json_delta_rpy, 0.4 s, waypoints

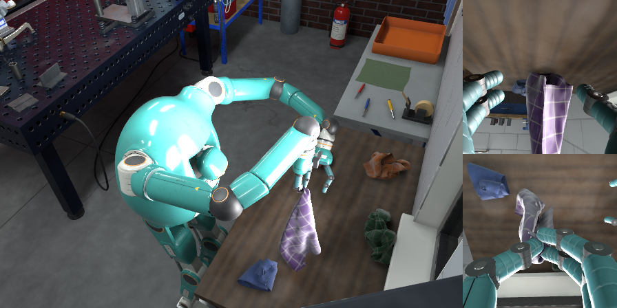R 469 -13 1120, 1 0 -100, 0 100 0, 0, tips 0 -5 142, 12 5 144, -12 8 145. L 469 187 909, 0 -71 -70, 100 -1 0, 79, tips 0 49 145, 12 -48 147, -12 -48 147. Base. Camera 658 -836 2078, -33 63 -70, 91 42 -4

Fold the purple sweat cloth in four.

{"right": {"position": {"x": 0.0, "y": -0.2, "z": 0.0}, "rotation": {"roll": 0.0, "pitch": -0.3, "yaw": -0.2}, "thumb": {"thumb_x": 0.0, "thumb_y": 15.3, "thumb_z": -8.7}, "index": {"index_x": 0.0, "index_y": -11.3, "index_z": -5.4}, "middle": {"middle_x": 0.0, "middle_y": -13.6, "middle_z": -6.5}}, "left": {"position": {"x": 0.0, "y": 0.0, "z": 0.1}, "thumb": {"thumb_x": 0.0, "thumb_y": -0.3, "thumb_z": -0.2}, "index": {"index_x": 0.0, "index_y": -0.3, "index_z": 0.0}, "middle": {"middle_x": 0.0, "middle_y": -0.3, "middle_z": 0.0}}, "base": {"forward": 0.0, "left": -0.3, "turn_left": 0.0}}
